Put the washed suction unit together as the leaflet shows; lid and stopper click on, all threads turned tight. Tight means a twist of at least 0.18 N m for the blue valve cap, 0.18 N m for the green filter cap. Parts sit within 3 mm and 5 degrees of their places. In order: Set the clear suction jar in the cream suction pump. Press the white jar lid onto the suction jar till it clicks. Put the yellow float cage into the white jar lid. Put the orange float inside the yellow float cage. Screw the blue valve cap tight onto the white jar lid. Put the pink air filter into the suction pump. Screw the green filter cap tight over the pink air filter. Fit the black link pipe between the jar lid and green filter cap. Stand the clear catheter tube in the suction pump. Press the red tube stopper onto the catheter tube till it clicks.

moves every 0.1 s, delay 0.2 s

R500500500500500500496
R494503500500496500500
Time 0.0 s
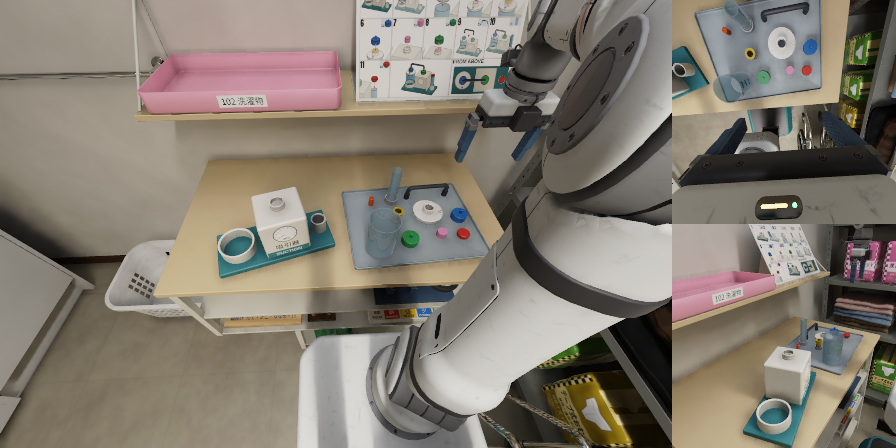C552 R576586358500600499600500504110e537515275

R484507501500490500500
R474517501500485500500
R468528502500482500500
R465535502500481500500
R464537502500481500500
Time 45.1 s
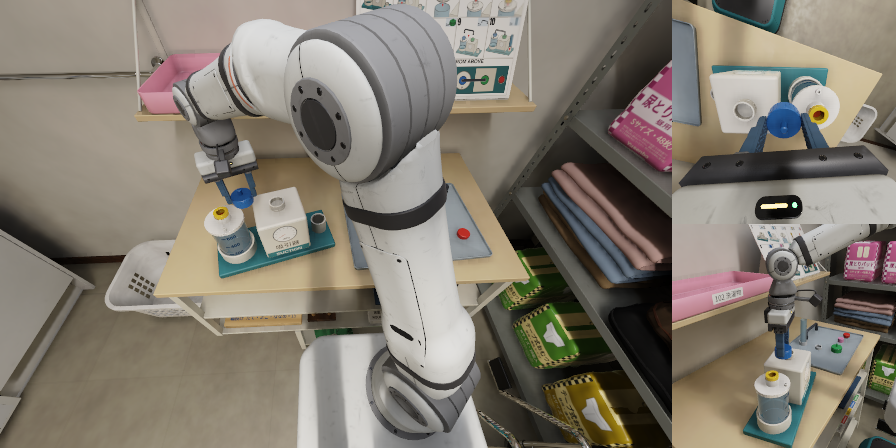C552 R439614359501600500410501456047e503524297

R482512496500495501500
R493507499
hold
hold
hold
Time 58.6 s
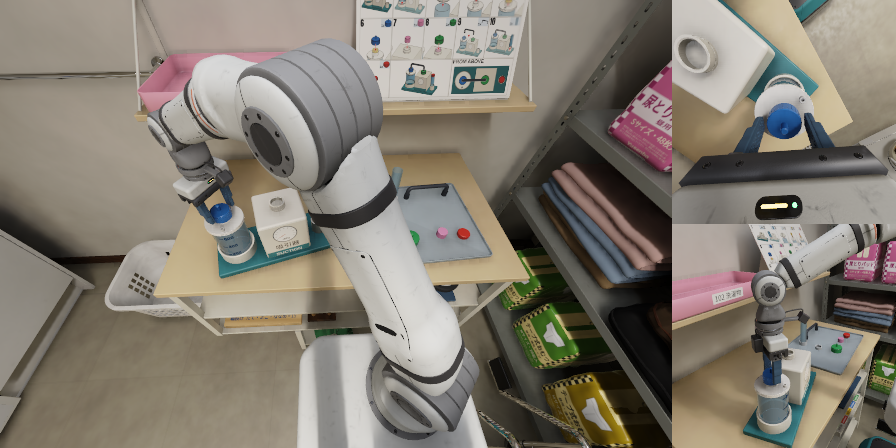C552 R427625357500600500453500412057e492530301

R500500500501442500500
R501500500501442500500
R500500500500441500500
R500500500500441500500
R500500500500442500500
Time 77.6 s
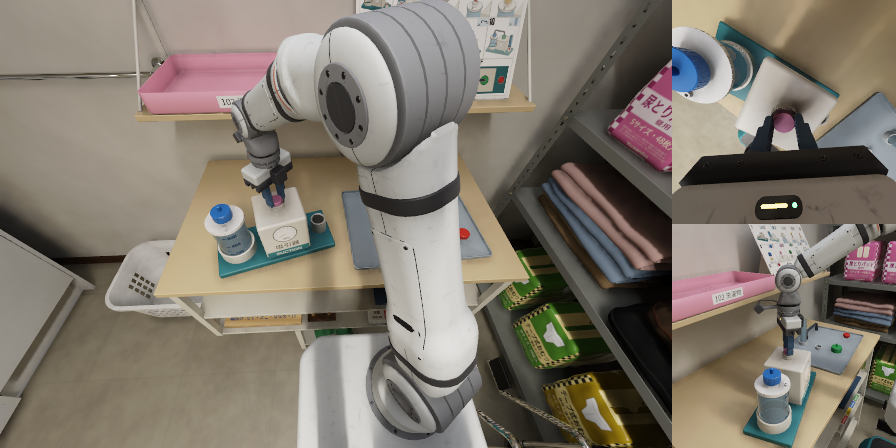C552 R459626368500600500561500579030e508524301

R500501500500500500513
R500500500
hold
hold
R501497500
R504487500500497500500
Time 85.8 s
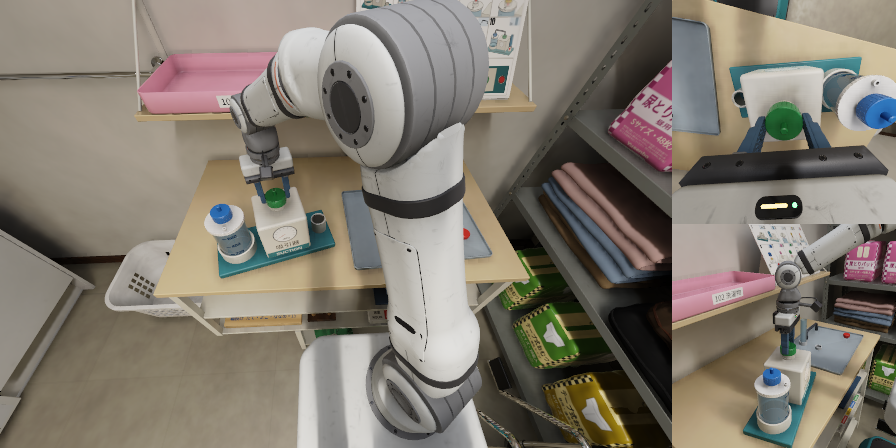C552 R459624368500600500405500468052e509524300

hold
R500504500
R500504500500504500500
R500505500500522500500
R500505500500543500500
R500505500499555500500
R500505500499558501500
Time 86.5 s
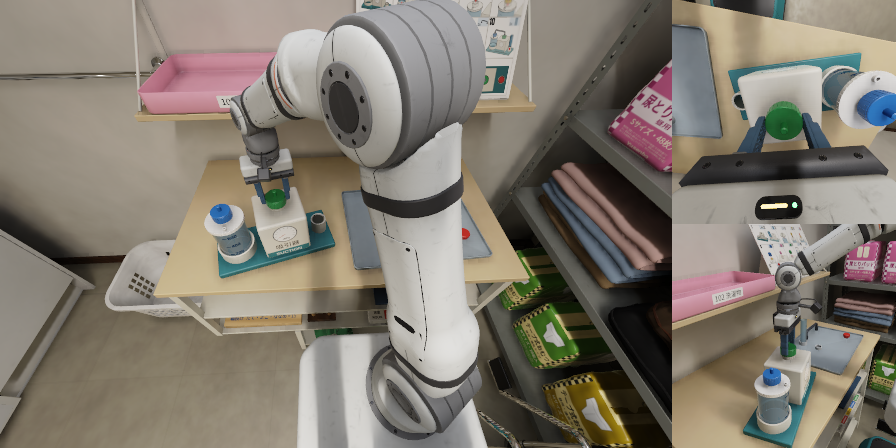C552 R459624368500600500402500479051e508524300

R500504500500558501500
R500504500500557501500
R500504500500557501500
R500504500500558501500
R500504500500558501500
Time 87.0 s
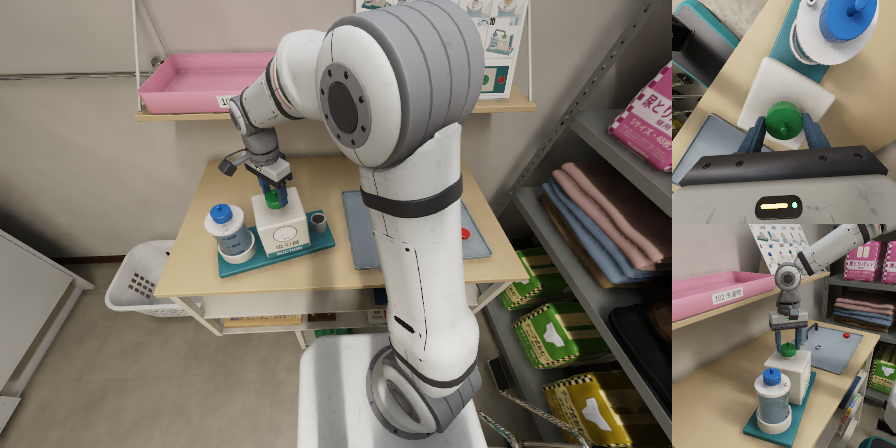C552 R459624368501600500429500571051e508524300

R500504500500558501500
R500504500500558501500
R500504500500558501500
R500504500500558501500
R500504500500558501500
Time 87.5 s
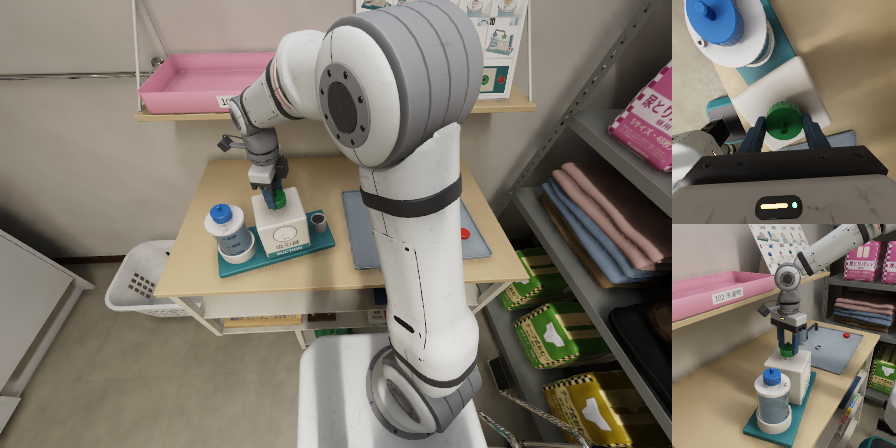C552 R459624368500600500523500597051e508524300

R500503500500557500500
R500503500499557500500
R500503500499558501500
R500503500500558501500
R500503500500558501500
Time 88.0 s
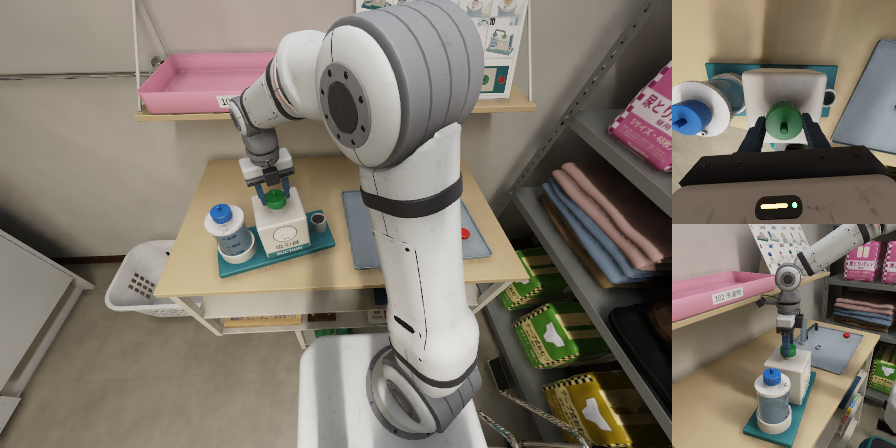C552 R459624368500600500595500532051e508524300

R500503500500558501500
R500503500500558501500
R500503500500557501500
R500503500500557502500
R500503500500558502500
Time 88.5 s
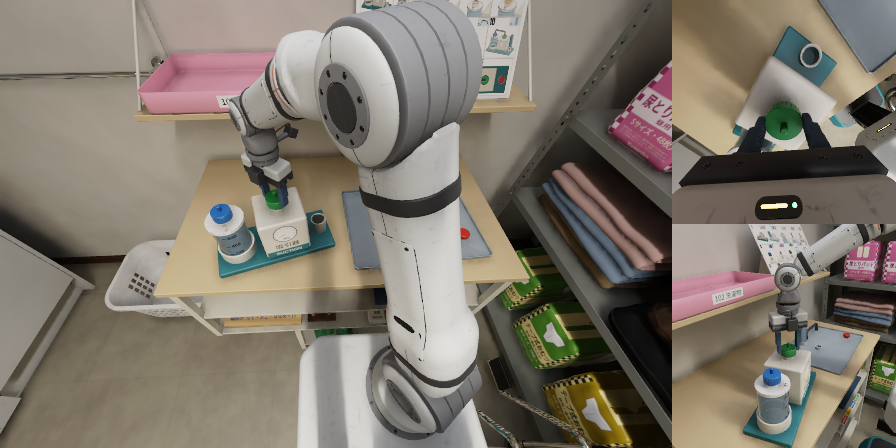C552 R459624368501600500576499435051e508524300

R500503500500558501500
R500502500501558500500
R500502500501558500500
R500502500500555500500
R500502500500538500500
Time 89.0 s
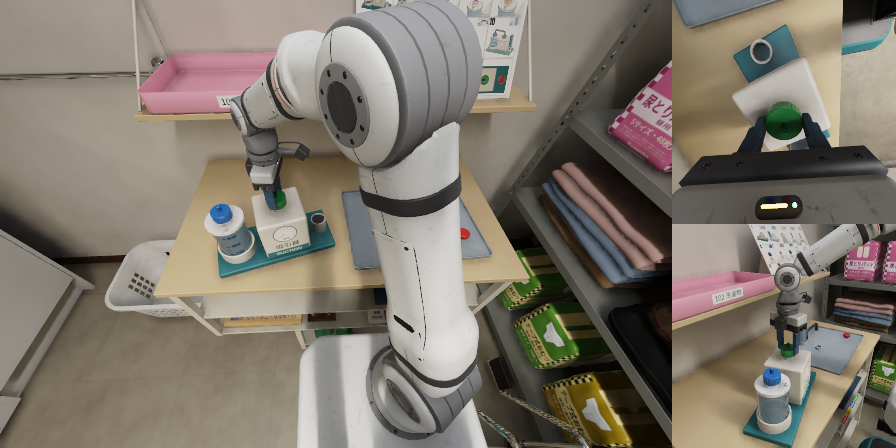C552 R459625368500600499485499401051e508524300

R500502500501520500510
R500501500501508500500
R500500500500499500500
R501499500500479500500
R501499500500459500500
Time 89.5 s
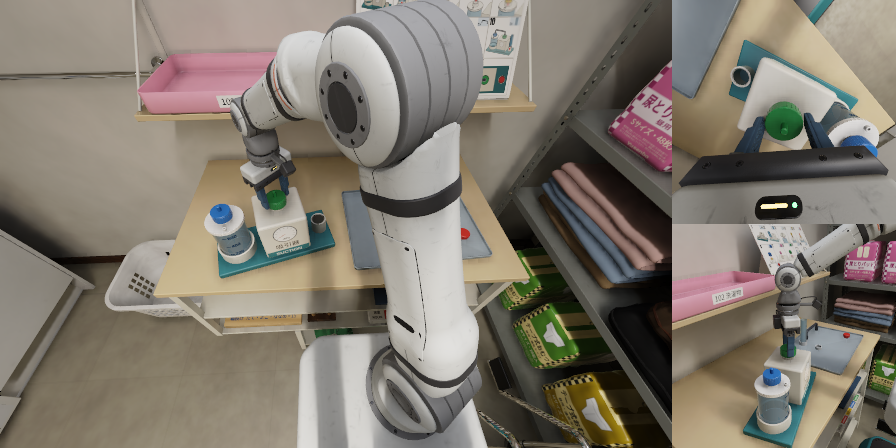C552 R459625368500600500434500425061e508524300

R500500500500448500500
R500499500500445500500
R500500500500445500500
R500500500501445500500
R500500500501446500500
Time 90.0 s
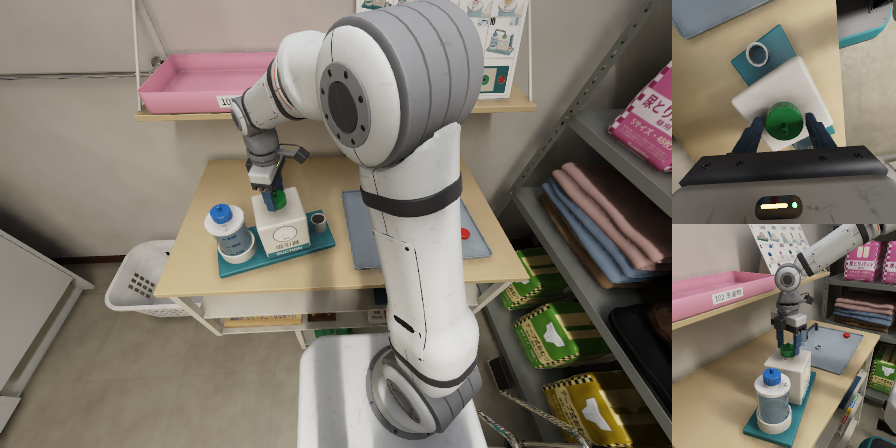C552 R460625368500600500495500400061e508524300

R500500500500446500500
R500500500500445499500
R500500500500445499500
R500499499500446500500
R500500500500446500500
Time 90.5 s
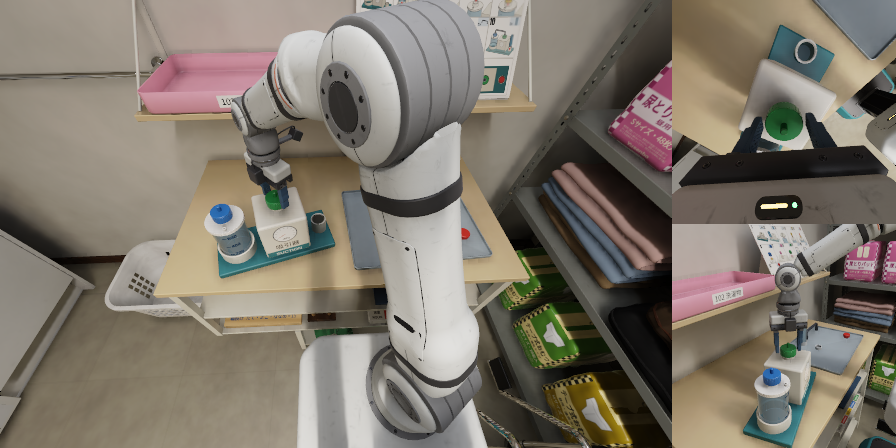C552 R460625368500600500580500440061e508524300

R500500500500445500500
R500500500500445500500
R500500500501446500500
R500500500501446500500
R500500500500445499500
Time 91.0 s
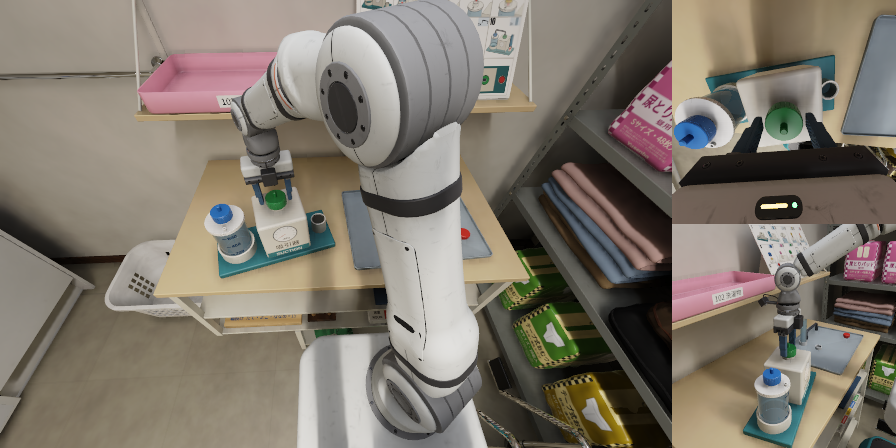C552 R460625368500600499594500533061e508524300

R500500500500445499500
R500500500500445500500
R500499499500446500500
R500499500501446500500
R500500500501445500500
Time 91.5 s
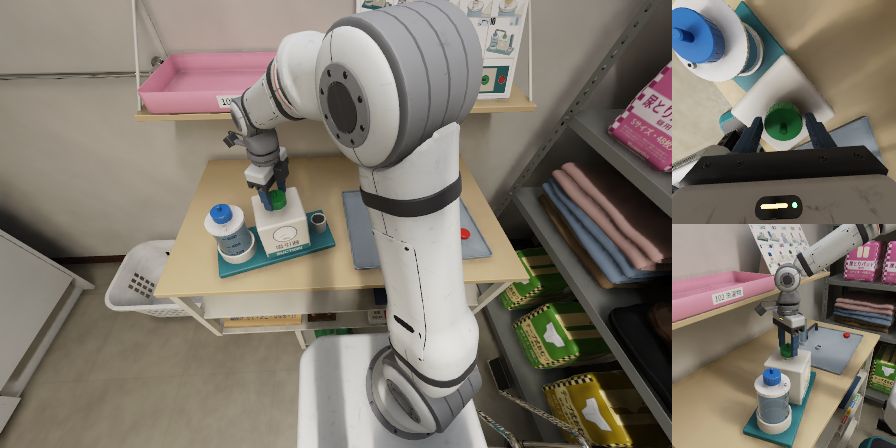C552 R460625368500600500525500597061e508524300

R500500500500445500500
R500500500500446499500
R500500500500446500500
R500500500500445500500
R501500500501445500500
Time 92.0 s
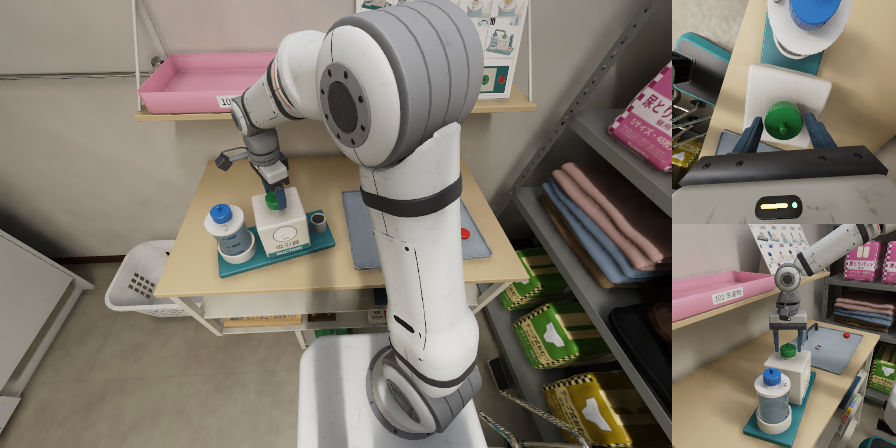C552 R459625368500600500434500575061e508524300

R500500500501446500500
R500499499500446500500
R500500500500449500500
R500500500500467500500
R500500500500487500500
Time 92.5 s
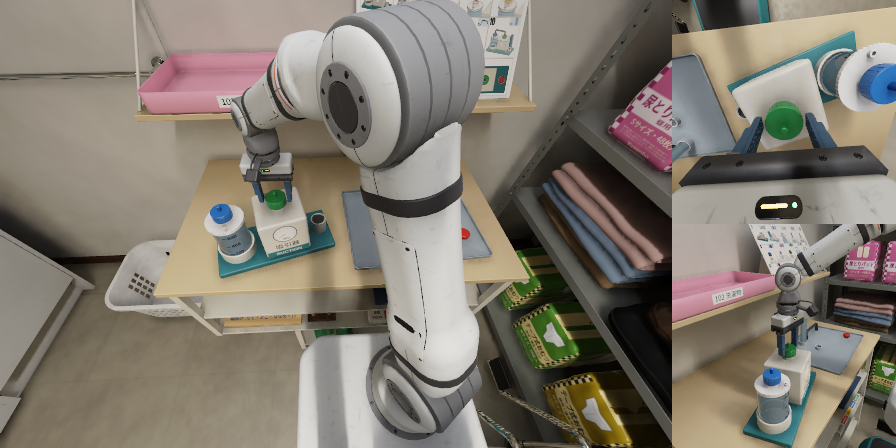C552 R460625368500600500401500488061e508524300

hold
R500500500500500500460
R500500500500500500460
R500500500500500500460
R500500500500500500460
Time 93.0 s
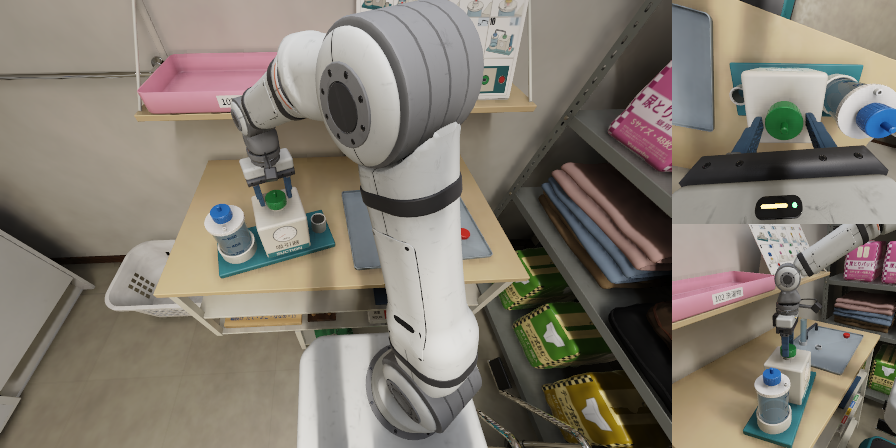C552 R460625368500600500409500459061e508524300

R501500500500500500490
R501500500500500500490
R501500500500500500490
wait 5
R501502500
R501504500500504500500
R501505500500523500500
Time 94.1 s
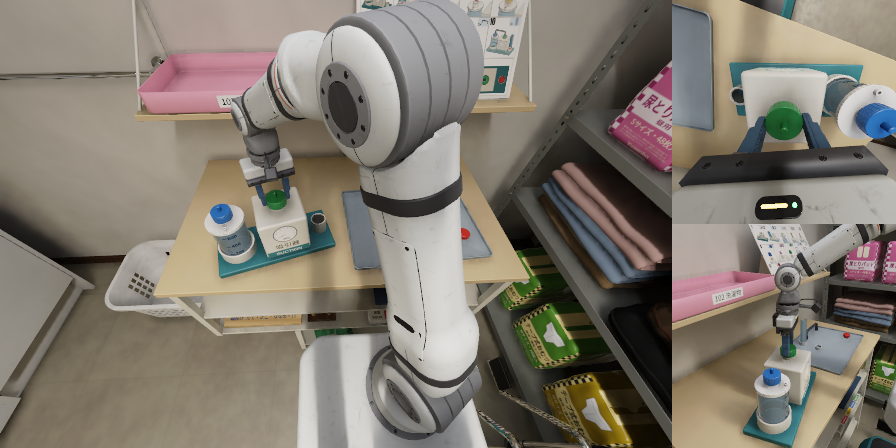C552 R460625368500600500409500459051e508524300

R501505500500544500500
R501505500500556500500
R500504500500559500500
R500504500500559500500
R500504500500559500500
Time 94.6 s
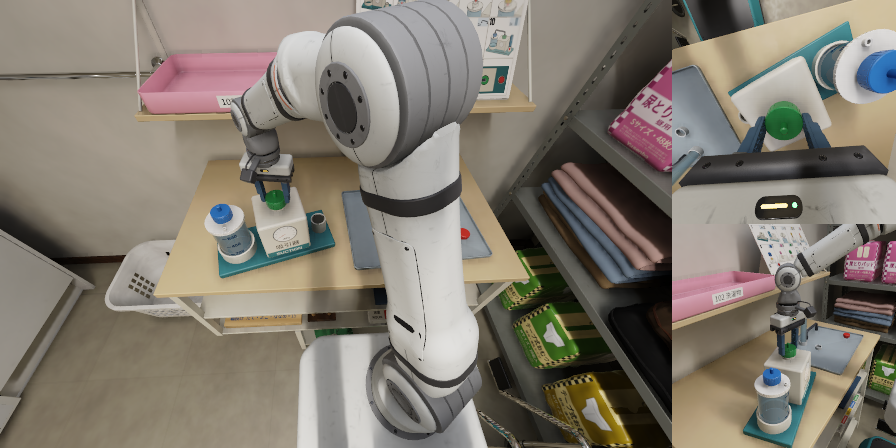C552 R459625368500600500402500519051e508524300

R500504500500559501500
R500504500500559501500
R500504500500558501500
R500504500500558501500
R500504500500559501500
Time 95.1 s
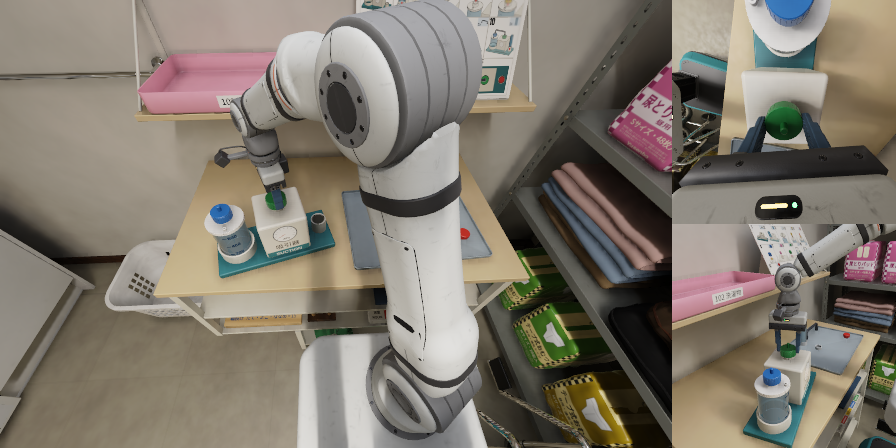C552 R460625368501600500467500594051e508524300

R500504500500559501500
R500504500500559501500
R500503501500559501500
R500503501500559501500
R500503501500559501500
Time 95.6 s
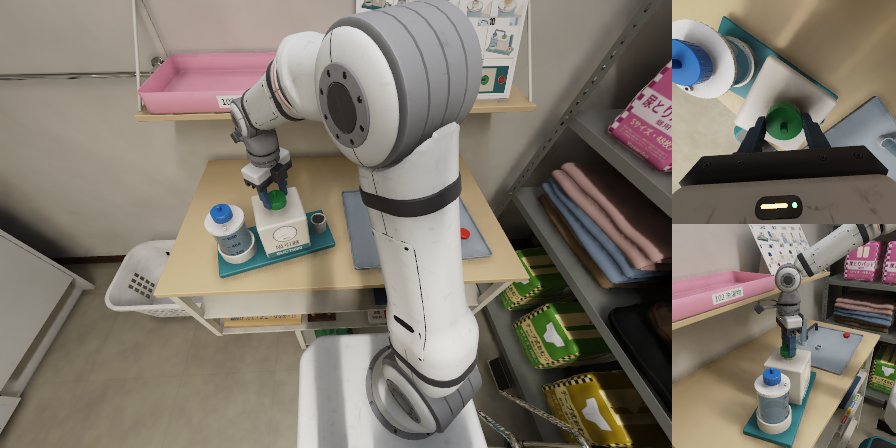C552 R460625368500600500564500576051e508524300

R500503501500559501500
R500503501500558501500
R500503501500558501500
R500503501500559501500
R500503501500559501500
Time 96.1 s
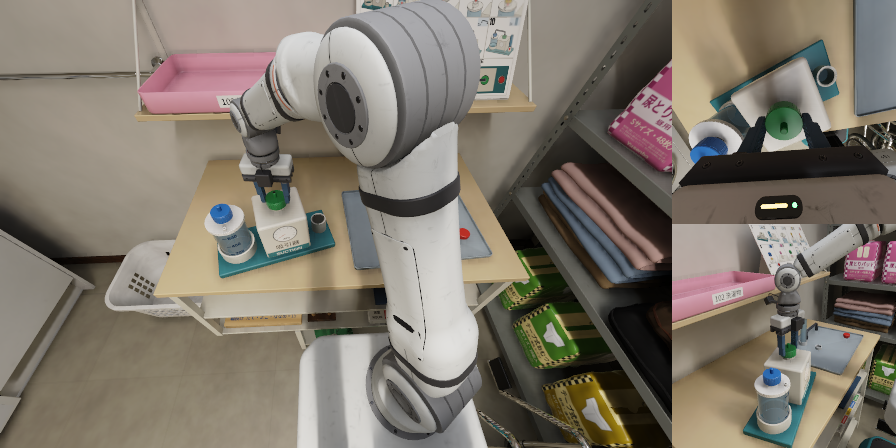C552 R459625368501600500599499484051e508524301

R501503501500559501500
R501503501501559501500
R501502501501559501500
R501502501501559501500
R501502501501559501500
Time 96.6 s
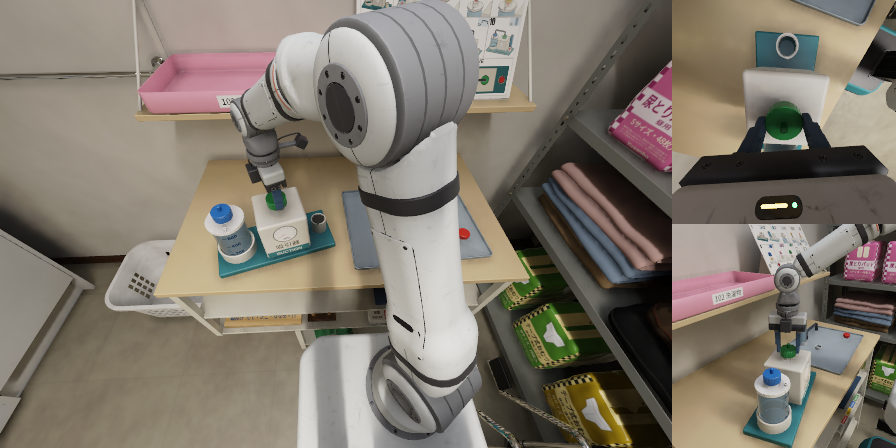C552 R460625368501600499536499407051e508524301

R501502500501559501500
R501502500501555500500
R501502500501539500500
R501502500501521500510
R501501500
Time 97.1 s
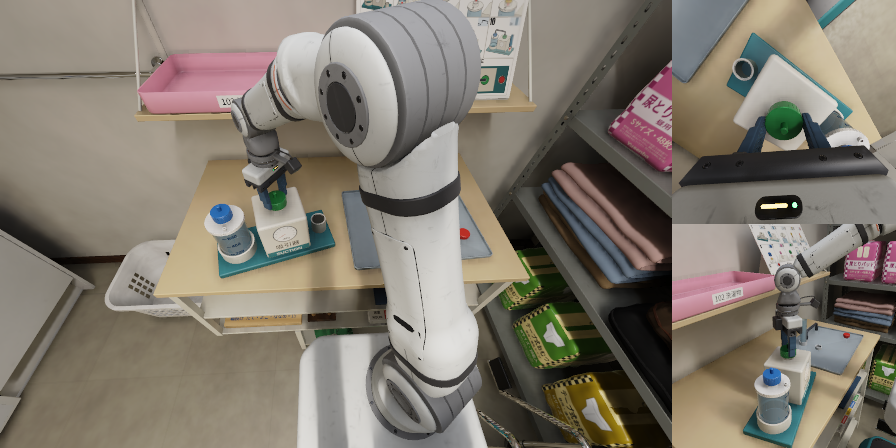C552 R459625368500600499441499419051e508524301

R501500500500498500500
R500499500500477500500
R500499500501456500500
R500500500501444500500
R500499500501442500500
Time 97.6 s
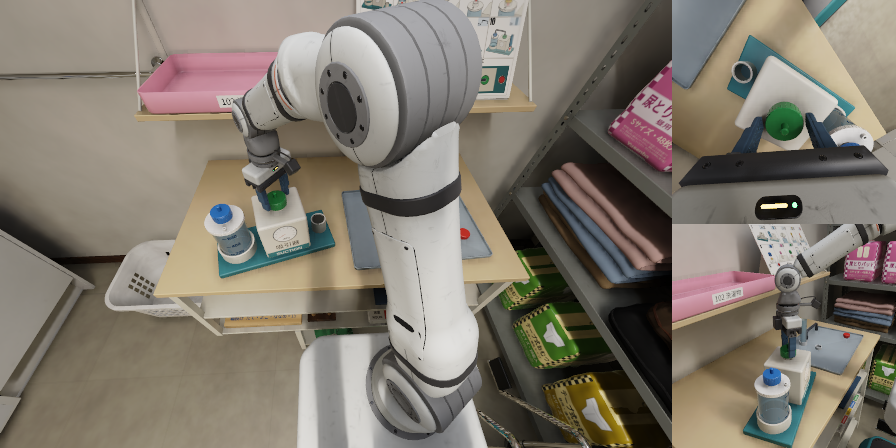C552 R460626368500600499450500413061e508524300

R500500500500442499500
R500500500500442499500
R499500500500442500500
R500500500500441500500
R500500500500441500500
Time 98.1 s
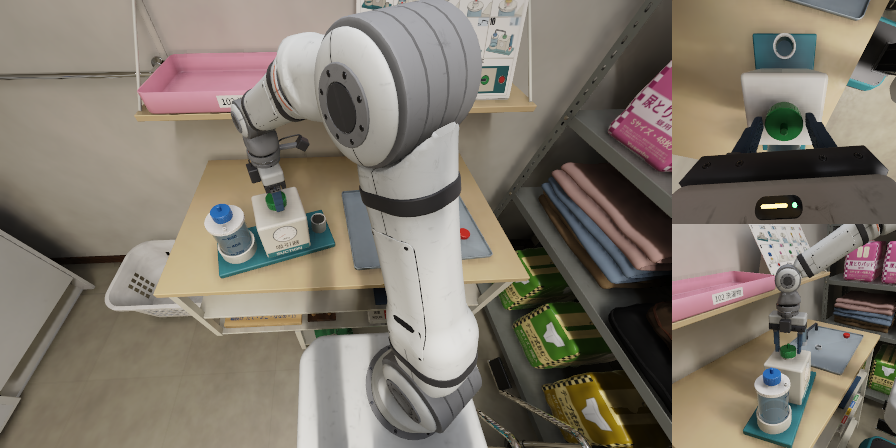C552 R460626368500600500549500413061e508524300

R500500500500442500500
R500500500500442500500
R500500500501442500500
R500500500501441500500
R500499500500441499500
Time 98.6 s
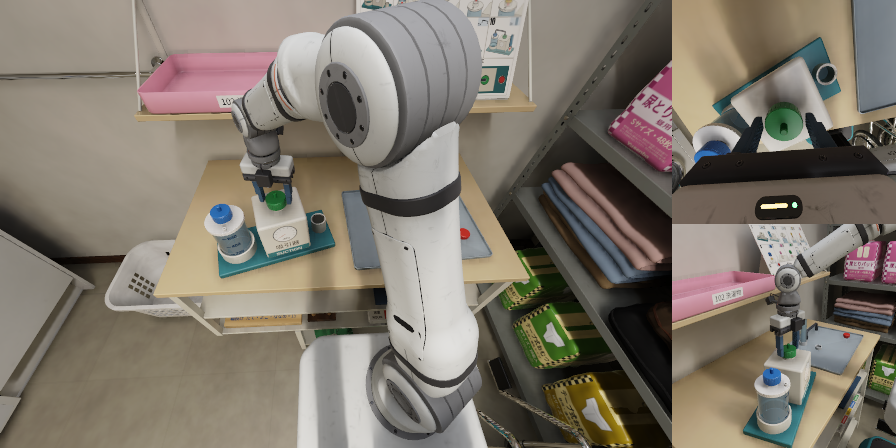C552 R460626368500600500600500499061e508524300

R500499500500442499500
R500500500500442500500
R501500499500442500500
R501500500501441500500
R500500500501441500500
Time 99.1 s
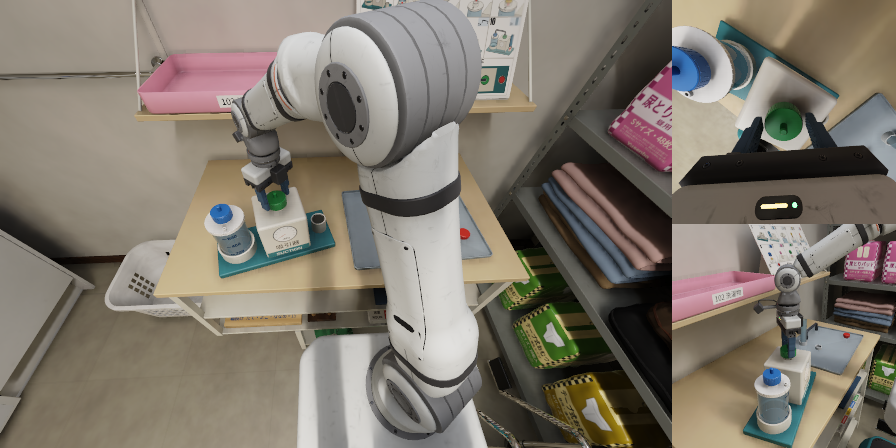C552 R460625368500600500551501586061e508524300

R500500500500442500500
R500500500500442499500
R500500500501442499500
R500500500501441500500
R500499500500445500500
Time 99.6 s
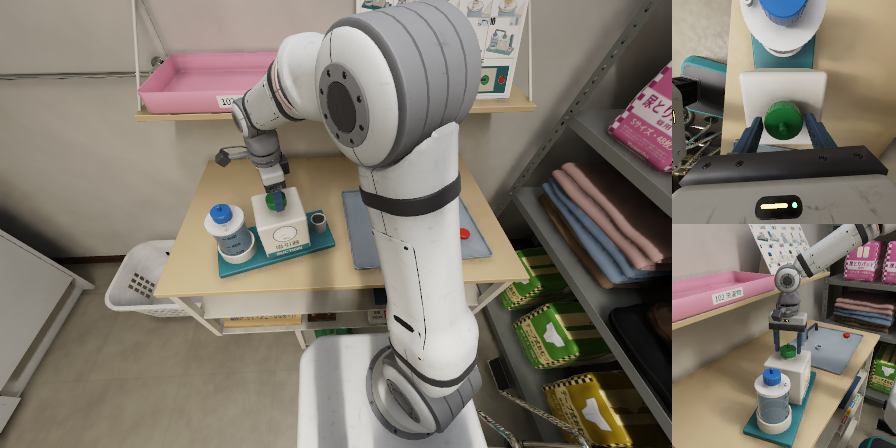C552 R460626368500600500451500587061e508524300

R500500500500465500500
R500500500500486500500
R500500499
R500499500500500500460
R500500500500501500460
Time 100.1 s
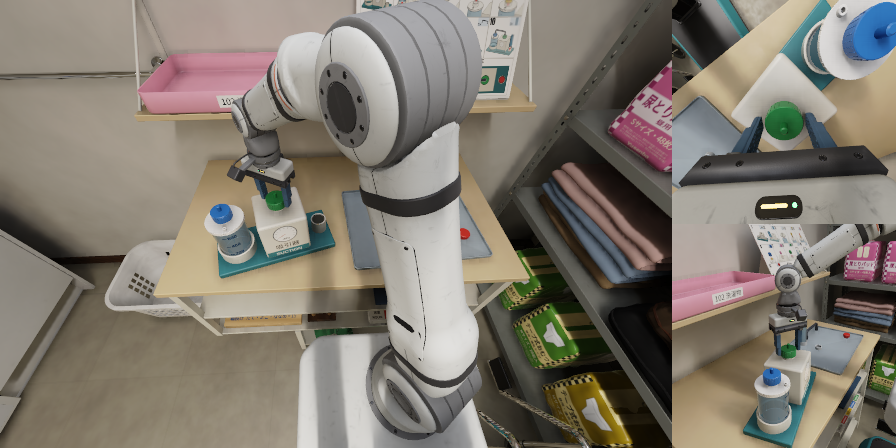C552 R460626368500600500409500542061e508524300

R500500500500501500460
R500500500500500500460
R500500500500500500460
R500500500500500500490
R500500500500500500490
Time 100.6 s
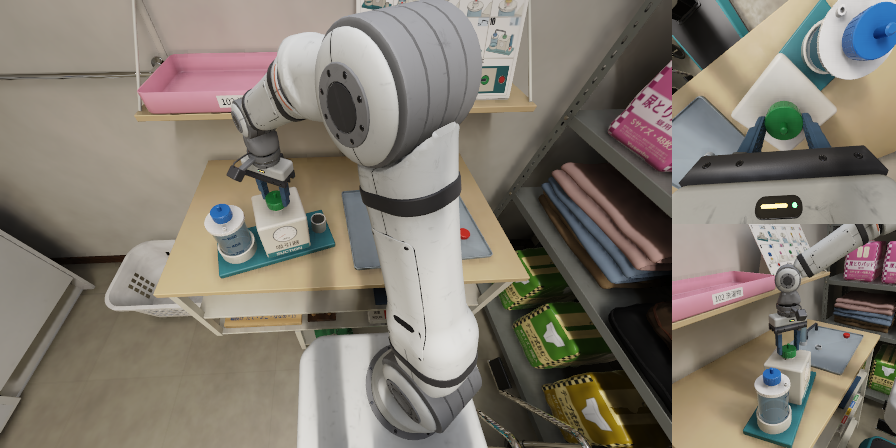C552 R460626368500600500409500542051e508524300

R500500500500500500490
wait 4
R500502500
R500504500500504500500
R500504500500523500500
R500504500500544500500
R500504500500555500500
R500504500500558500500
R500504500500558501500
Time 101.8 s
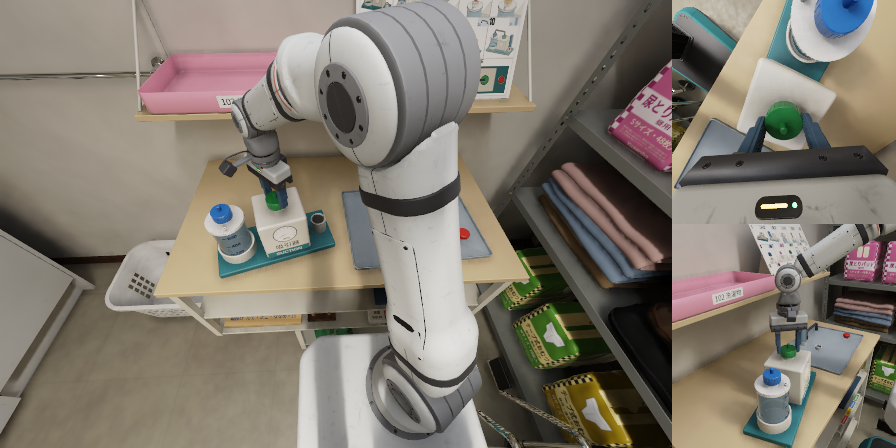C552 R460626368500600500434500575051e508524301

R500504500500558501500
R500504500500558501500
R500504500500558500500
R500504501499558501500
R500503501499558501500
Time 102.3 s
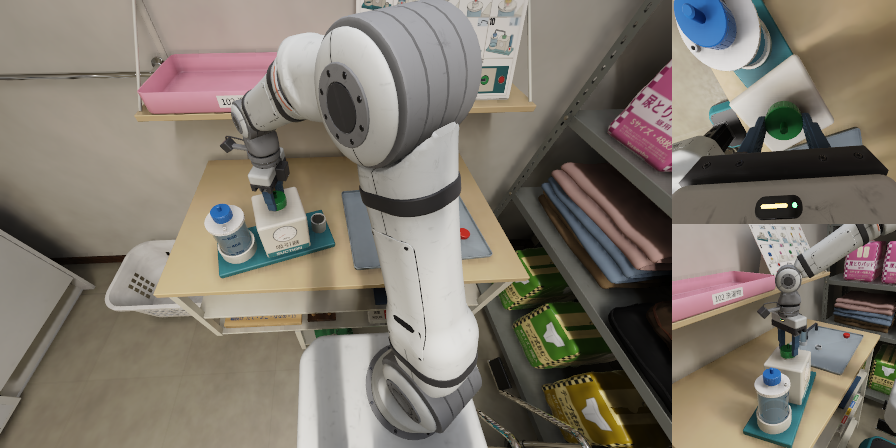C552 R460626368500600500529500596051e508524301

R500503501499558501500
R500503501499559501500
R500503501499559501500
R500503501500558501500
R500503501500558501500
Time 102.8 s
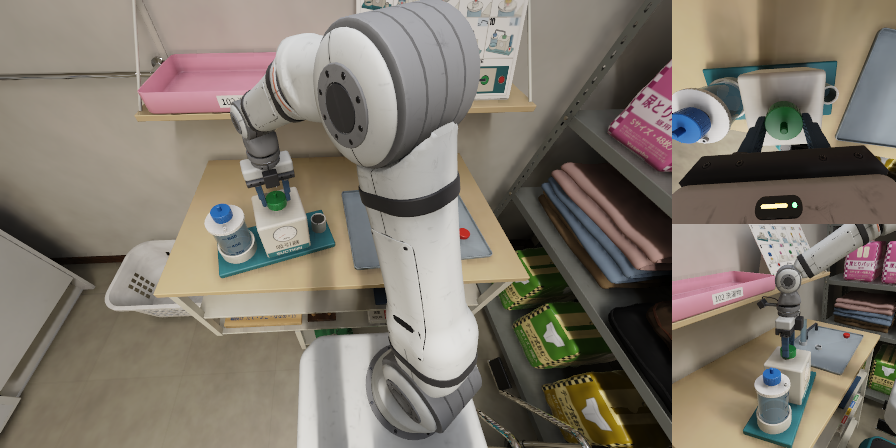C552 R460626368501600500597499524051e508524301

R500503501500558502500
R500503501500558502500
R501503501500558502500
R501503501501559501500
R501502501501556501500
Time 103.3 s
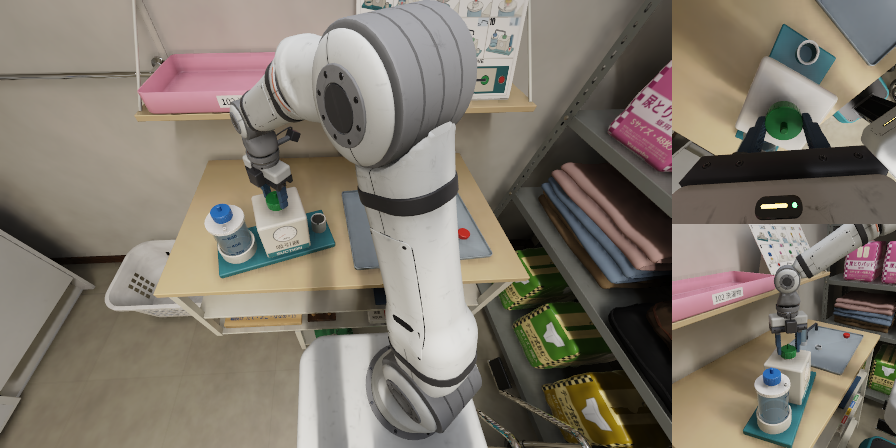C552 R459626368501600499571499429051e508524301

R501502501501544501500
R501502501501530501500
R501502501501519500500
R501502501501513500500
R501502501501508500500
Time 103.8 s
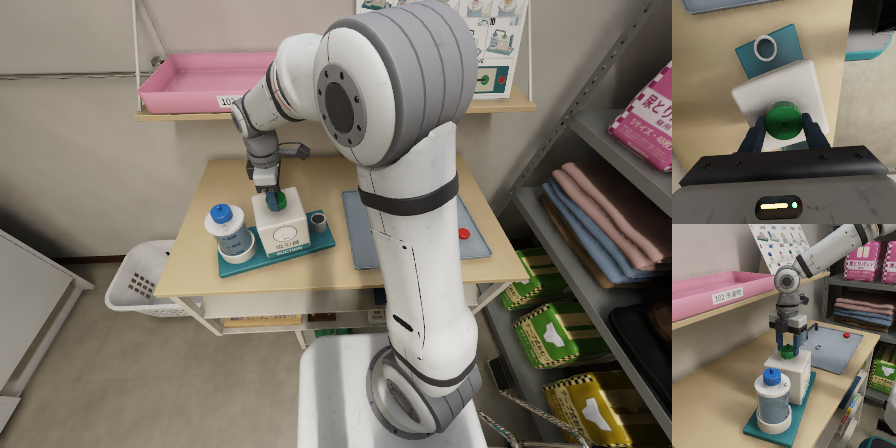C552 R459626368500600499503499400051e508524301

hold
hold
R501502500501504500500
R501502500501506500500
hold
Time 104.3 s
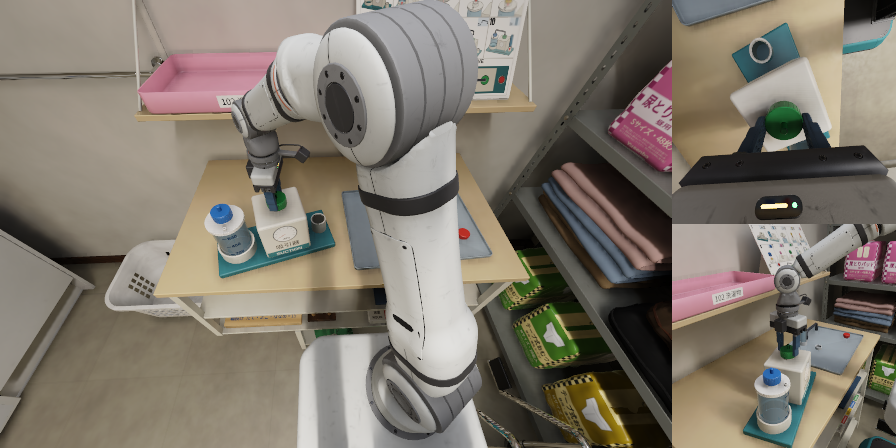C552 R459626368500600499495499400051e508524301

hold
R500500500500500500500
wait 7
R500500500500500500512
hold
hold
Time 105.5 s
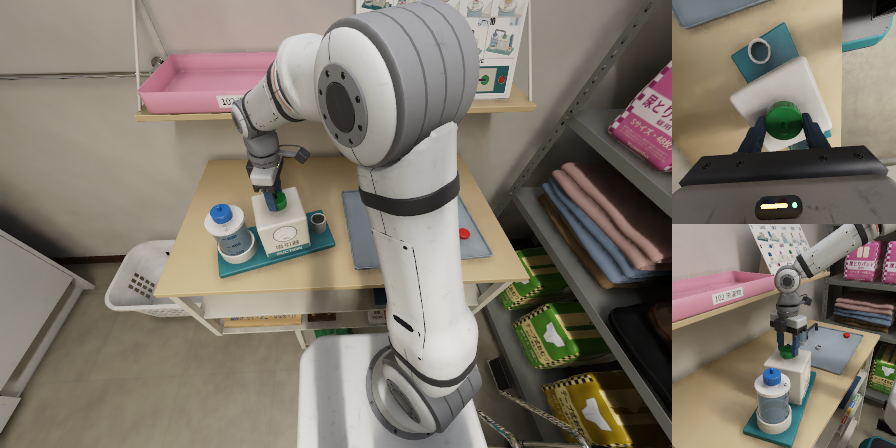C552 R459626368500600499493499400051e508524301

hold
hold
R501490500501502500500
R501475500502503499467
R513472503503501499500
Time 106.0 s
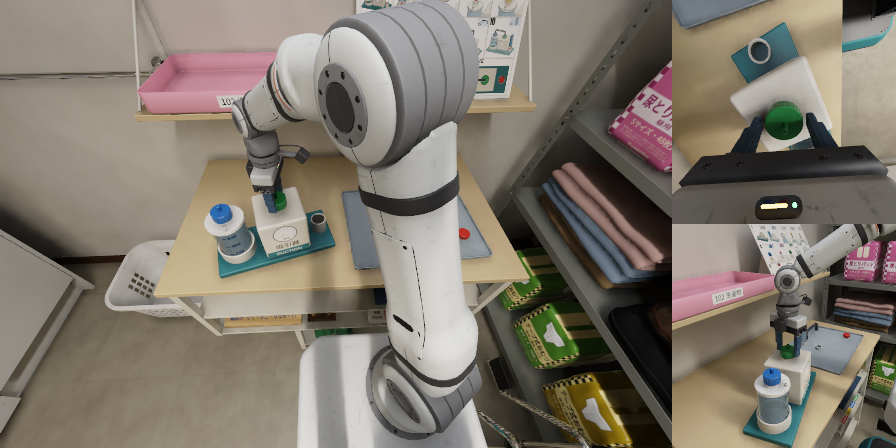C552 R459626368500600499493499400063e508524301

R529483509503498500500
R545498514504497500500
R552509515504498500500
R553514515505498499500
R554516516505497499500
